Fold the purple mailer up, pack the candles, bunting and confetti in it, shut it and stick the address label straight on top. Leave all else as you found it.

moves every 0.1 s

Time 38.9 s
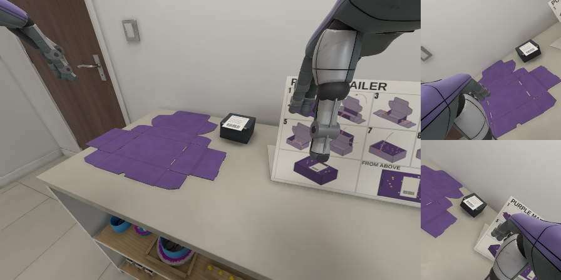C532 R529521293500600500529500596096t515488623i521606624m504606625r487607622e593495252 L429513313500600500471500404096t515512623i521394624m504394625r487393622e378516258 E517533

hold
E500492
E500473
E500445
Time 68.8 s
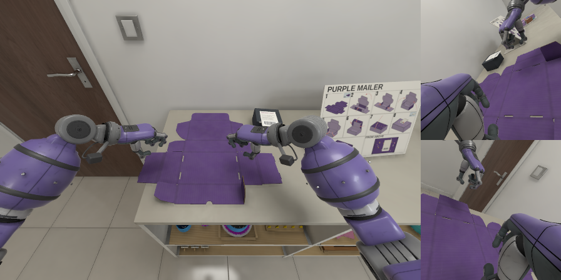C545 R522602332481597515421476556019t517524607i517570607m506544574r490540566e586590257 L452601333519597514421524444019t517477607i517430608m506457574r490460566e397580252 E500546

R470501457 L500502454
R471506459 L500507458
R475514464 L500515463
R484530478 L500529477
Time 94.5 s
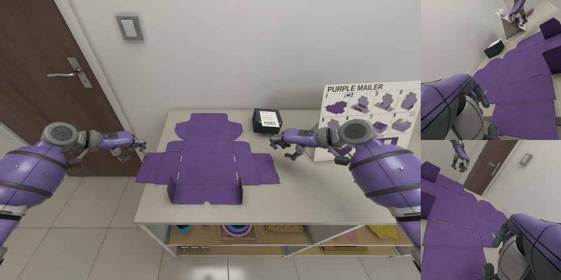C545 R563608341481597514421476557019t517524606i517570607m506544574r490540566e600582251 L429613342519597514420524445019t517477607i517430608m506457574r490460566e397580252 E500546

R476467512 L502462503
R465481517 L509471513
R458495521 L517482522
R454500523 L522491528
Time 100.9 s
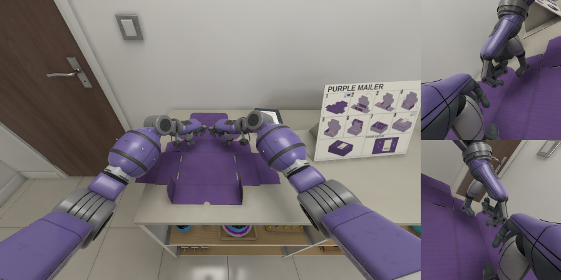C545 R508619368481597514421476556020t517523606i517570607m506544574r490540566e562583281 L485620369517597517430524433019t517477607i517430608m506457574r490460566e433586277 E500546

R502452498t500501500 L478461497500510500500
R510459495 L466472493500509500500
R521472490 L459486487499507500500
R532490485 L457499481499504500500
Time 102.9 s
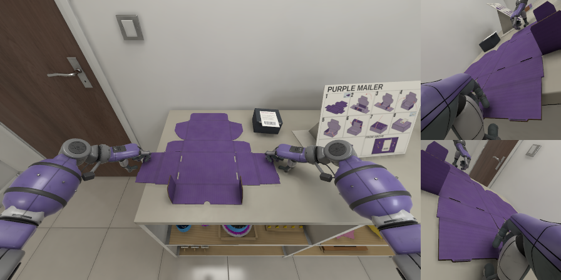C545 R564630341481597514421476556019t517524606i517570607m506544574r490540566e596586250 L429631342520597514420524445019t517477607i517430608m506457574r490460566e401585252 E500546

hold
R499500500 L500497500
R499482500 L500483500
R499460500 L500468500
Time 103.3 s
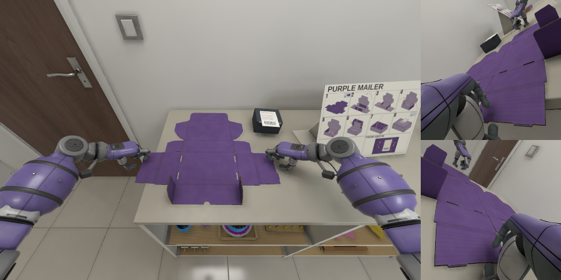C545 R564627341481597514421476556019t517523606i517570607m506544574r490540566e597586250 L429627342520597514420524445019t517477607i517430608m506457574r490460566e400584251 E500546

R500449500 L500462500
R498449500 L500461500
R488457506 L500461501
R476468512 L502463504
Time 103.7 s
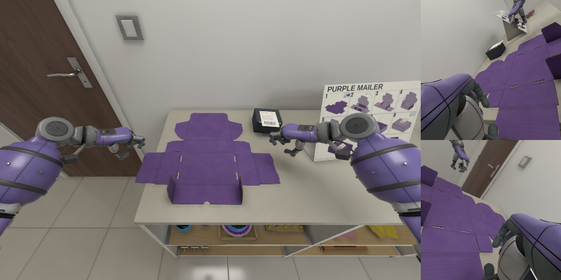C545 R561604343481597514421476556019t517523606i517570607m506544574r490540566e601580253 L429608342520597514420524445019t517477607i517430608m506457574r490460566e395578252 E500546

R464482517 L509471512
R457494521 L517481522
R455500523 L522491528
R454501523 L524497531
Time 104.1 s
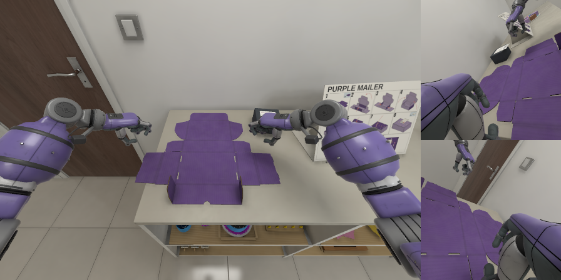C545 R542601352480597514421476556019t517523606i517570607m506544574r490540566e593580264 L437601352520597513420524445019t517477607i517430608m506457574r490460566e399576262 E500546

R453500522 L525500532
R453500522 L524501531
R454500522 L523505529
R455501522 L520512526
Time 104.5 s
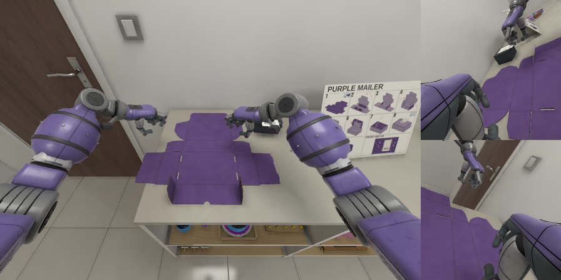C545 R521601362480597513421476556019t517523606i517570607m506544574r490540566e579580276 L447603365520597513420524445019t517477607i517430608m506457574r490460566e410574275 E500546

R457507521 L513524517
R461516518 L506534507
R476531511 L501539501
R491544504 L500538500
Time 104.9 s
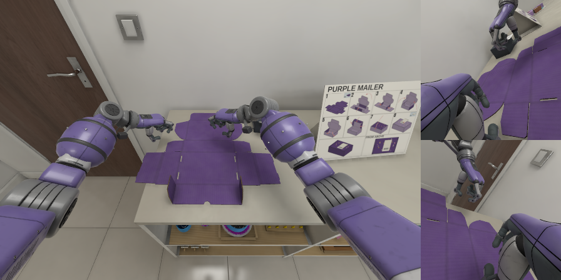C545 R508612368480597514421476556019t517523606i517570607m506544574r490540566e566580283 L450618368520597513420524445019t517477607i517430608m506457574r490460566e417576278 E500546

R500548500 L500534500
R502544499 L500529500
R501536499 L499523500
R500525500 L500516500
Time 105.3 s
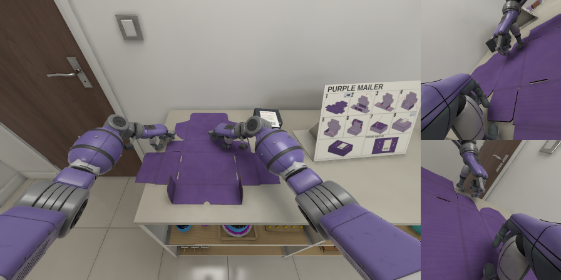C545 R508629368480597514421476556019t517523606i517570607m506544574r490540566e561584280 L450629368520597514420524445019t517477607i517430608m506457574r490460566e421579279 E500546

R500514500 L500509500
L500503500
hold
hold
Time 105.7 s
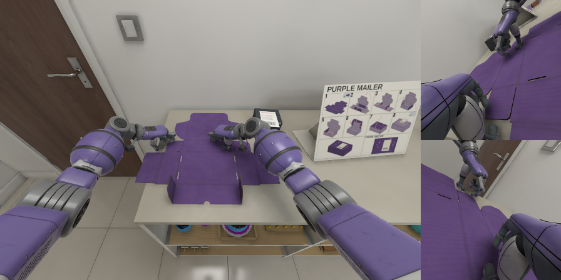C545 R508630369481597514421476557019t517523606i517570607m506544574r490540566e560584281 L450630369520597514420524445018t517477607i517430608m506457574r490460566e422579280 E500546

L505501500
L510501500
L511501501
L508500501
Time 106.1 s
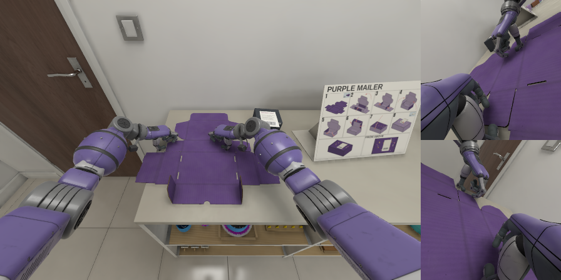C545 R508630369481597514421477557019t517523606i517570607m506544574r490540566e560584281 L453630369519597514420524445019t516478607i517430608m506457574r490460566e423579279 E500546

Lt501499499
L504499501
L504497501
L504494501
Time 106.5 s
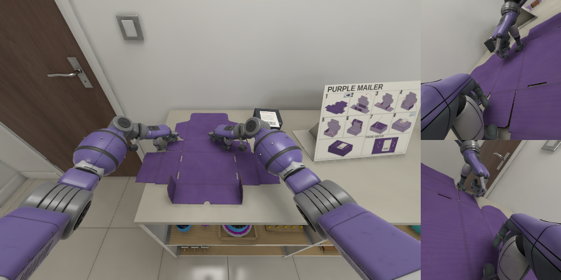C545 R508630369481597514421477557019t517523606i517570607m506544574r490540566e560584281 L453629368519597514420524445019t515478607i517430608m506457574r490460566e423580279 E500546

L505491501
L506489501t503498499
L508487501
L511484500
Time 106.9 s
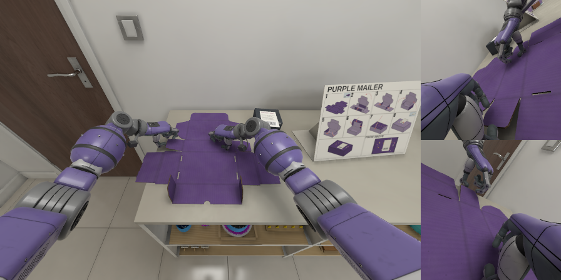C545 R508630369481597514421477557019t516523606i517570607m506544574r490540566e561584281 L454624369520597514420524445019t515478606i517430608m506457574r490460566e421579279 E500546

L514482500e496497500
L517483500t504497499
L520485500
Rt501500500 L520487500
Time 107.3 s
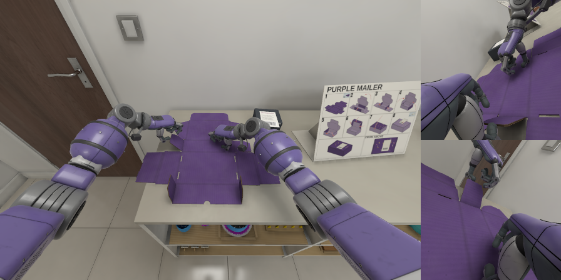C545 R508630369481597514421477557019t516523606i517570607m506544574r490540566e560584281 L461616369520597514420524445017t517476605i517430608m506457574r490460566e420578279 E500546

Rt501500501 L509488500t503499501
L493491500
Rt501500501 L477507501t499501501
L471526501t498502501
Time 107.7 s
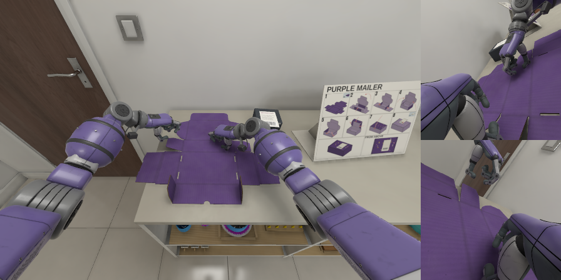C545 R508630369481597514421477556019t517523606i517570607m506544574r490540566e560584281 L456617369520597514420524445017t519475606i517430608m506457574r490460566e419578279 E500546

L480533501
L494528501
L505519501t499500500
L513509501t499500500
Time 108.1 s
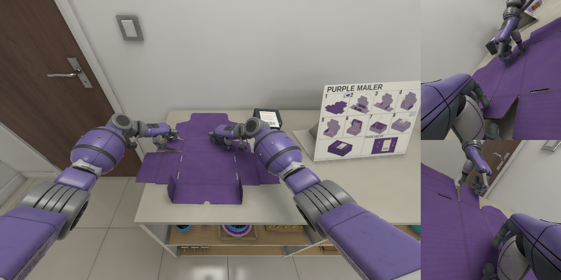C545 R508630369481597514421477556019t517523606i517570607m506544574r490540566e560584281 L454627368520597514420524445018t517477606i517430608m506457574r490460566e421579279 E500546

L517499502
L518490503
L520483503
L522480501
